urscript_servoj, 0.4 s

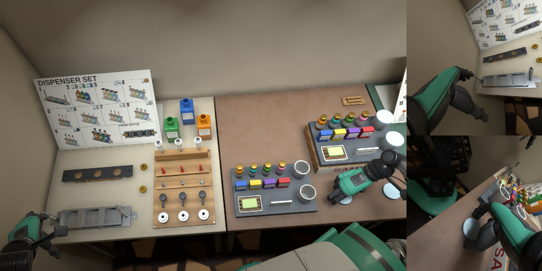R joints 104 128 -121 106 116 -74 -105, 175 -481 15, 0 0 -100, 26 97 0, 67, tips 15 6 124, 24 88 125, 7 88 125, -10 40 66, -21 39 59. L joints 76 76 -58 106 71 -70 29, 533 357 241, 1 0 -100, -100 0 -1, 96, tips 15 12 123, 21 -106 124, 4 -106 125, -13 -107 122, -28 -104 102. Torso joints 270. Base. Camera 133 65 1056, 44 -24 -87, -55 -83 -6
servoj([1.8132, 2.2296, -2.1132, 1.8557, 2.0296, -1.2954, -1.8396]) # right
rq_move(78) # right
set_thumb([0.015, 0.006, 0.124]) # right
set_index([0.024, 0.088, 0.125]) # right
set_middle([0.007, 0.088, 0.125]) # right
set_ring([-0.010, 0.040, 0.066]) # right
set_little([-0.021, 0.039, 0.059]) # right
servoj([1.3226, 1.3269, -1.0102, 1.8476, 1.2431, -1.2302, 0.5120]) # left
rq_move(0) # left
set_thumb([0.015, 0.012, 0.123]) # left
set_index([0.021, -0.106, 0.124]) # left
set_middle([0.004, -0.106, 0.125]) # left
set_ring([-0.013, -0.107, 0.122]) # left
set_little([-0.028, -0.104, 0.102]) # left
set_torso([0.270])
set_base([0.000, 0.000, 0.0000])

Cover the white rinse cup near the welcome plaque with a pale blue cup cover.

servoj([1.8123, 2.2293, -2.1112, 1.8549, 2.0284, -1.2960, -1.8385]) # right
rq_move(109) # right
set_thumb([0.015, 0.012, 0.124]) # right
set_index([0.024, 0.082, 0.125]) # right
set_middle([0.007, 0.082, 0.125]) # right
set_ring([-0.010, 0.040, 0.065]) # right
